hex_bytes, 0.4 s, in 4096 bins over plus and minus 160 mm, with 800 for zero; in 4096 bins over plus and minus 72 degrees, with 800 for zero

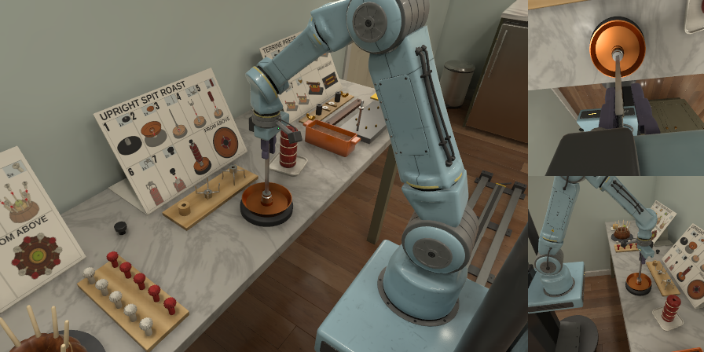R 10 531 813, 0 100 0, 54 0 84, 20. Base. Camera 722, 0 60 80, 100 -1 0

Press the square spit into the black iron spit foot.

7E17E166B800800800B79800800800
